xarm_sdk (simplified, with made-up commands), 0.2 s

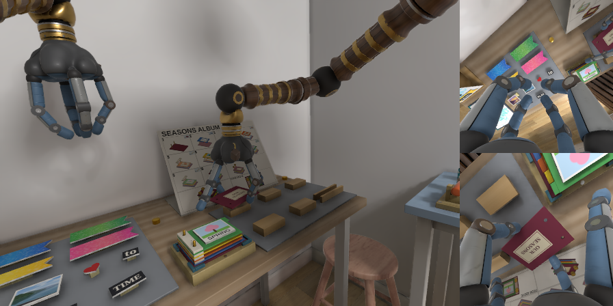R 530 115 877, 2 2 -100, 98 20 3, 93, tips 0 -56 179, 136 0 166, 0 56 178, -139 0 164. L 622 461 1111, 5 -4 -100, 14 -99 4, 34, tips 0 27 179, 27 0 179, 0 -27 179, -27 0 179. Base. Camera 32 482 1125, 79 -58 -19, -60 -80 -8
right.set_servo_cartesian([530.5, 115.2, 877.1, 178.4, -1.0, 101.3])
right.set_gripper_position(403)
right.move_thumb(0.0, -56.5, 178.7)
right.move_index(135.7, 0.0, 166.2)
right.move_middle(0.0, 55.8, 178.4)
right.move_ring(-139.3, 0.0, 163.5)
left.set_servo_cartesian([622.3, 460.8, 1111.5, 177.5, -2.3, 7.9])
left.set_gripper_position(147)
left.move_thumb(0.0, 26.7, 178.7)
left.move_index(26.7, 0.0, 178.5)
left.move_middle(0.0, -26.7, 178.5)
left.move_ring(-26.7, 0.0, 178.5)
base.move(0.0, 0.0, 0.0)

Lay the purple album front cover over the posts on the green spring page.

right.set_servo_cartesian([508.6, 149.0, 884.9, 175.4, -3.6, 98.6])
right.set_gripper_position(338)
right.move_thumb(0.0, -54.9, 178.0)
right.move_index(141.1, 0.0, 161.3)
right.move_middle(0.0, 53.4, 177.9)
right.move_ring(-141.1, 0.0, 162.6)
left.set_servo_cartesian([622.1, 460.9, 1111.6, 177.5, -2.3, 7.9])
left.set_gripper_position(149)
left.move_thumb(0.0, 26.7, 178.4)
left.move_index(27.1, 0.0, 178.7)
left.move_middle(0.0, -27.1, 178.7)
left.move_ring(-27.1, 0.0, 178.7)
